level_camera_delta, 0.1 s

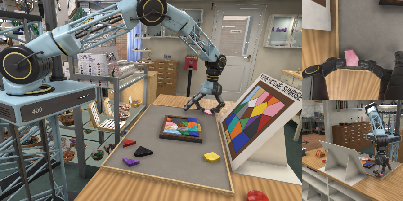R 330 362 985, -3 100 0, -98 -2 20, 30, tips 0 -29 158, 30 120 161, 0 24 160, -30 119 161. Camera 383, 1 30 95, 100 -4 0

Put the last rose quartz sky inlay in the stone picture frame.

R499492500500500500485t500502499i500495504m500497499r500495504
